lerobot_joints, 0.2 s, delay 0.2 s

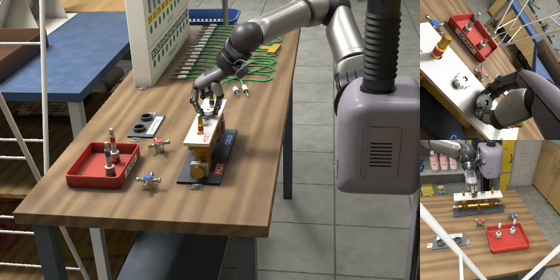R joints 163 64 37 132 -91 -66 61, 423 -170 910, -1 0 -100, 100 1 -1, 18, tips 11 24 104, 20 55 105, 5 55 105, -8 36 47. Torso joints 595. Base. Camera 168 1147 1495, 17 -88 -44, -99 -16 -6
{"j1.pos": 162.8, "j2.pos": 63.7, "j3.pos": 37.4, "j4.pos": 132.0, "j5.pos": -90.9, "j6.pos": -65.5, "j7.pos": 61.0, "grip.pos": 22, "thumb_x.pos": 10.8, "thumb_y.pos": 24.2, "thumb_z.pos": 104.1, "index_x.pos": 19.8, "index_y.pos": 54.6, "index_z.pos": 105.0, "middle_x.pos": 4.9, "middle_y.pos": 55.0, "middle_z.pos": 105.0, "ring_x.pos": -8.2, "ring_y.pos": 36.0, "ring_z.pos": 47.1, "t1.pos": 594.8, "forward.pos": 0.0, "left.pos": 0.0, "turn_left.pos": 0.0}

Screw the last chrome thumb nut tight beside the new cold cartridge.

{"j1.pos": 149.9, "j2.pos": 39.7, "j3.pos": 47.2, "j4.pos": 121.6, "j5.pos": -81.8, "j6.pos": -93.7, "j7.pos": 124.8, "grip.pos": 4, "thumb_x.pos": 14.5, "thumb_y.pos": 42.3, "thumb_z.pos": 98.1, "index_x.pos": 18.2, "index_y.pos": 45.7, "index_z.pos": 102.1, "middle_x.pos": 4.6, "middle_y.pos": 46.5, "middle_z.pos": 101.6, "ring_x.pos": -8.2, "ring_y.pos": 36.0, "ring_z.pos": 47.0, "t1.pos": 594.7, "forward.pos": -0.1, "left.pos": -0.1, "turn_left.pos": 0.0}
